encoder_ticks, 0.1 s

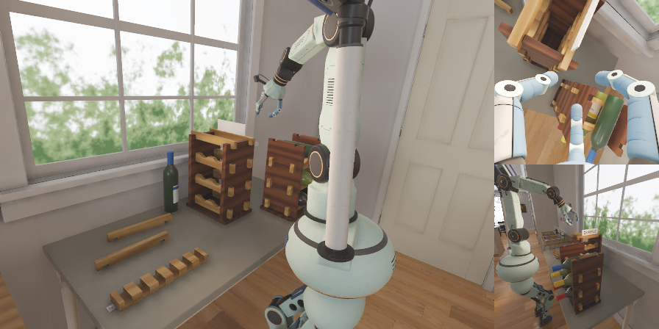R joints 49 -10 114 24 43 43, 350 -296 525, 49 -23 -84, -26 -96 11, 58, tips 0 -37 146, 32 18 146, -32 18 146. Torso joints 303. Base. Camera -119 852 663, 40 -87 -30, -90 -44 7
2602,1935,3344,2321,2543,2537,58,0,-37,146,32,18,146,-32,18,146,303,0,0,2048

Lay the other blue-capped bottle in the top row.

2605,1932,3347,2323,2544,2534,58,0,-37,146,32,18,146,-32,18,146,303,48,1,2048
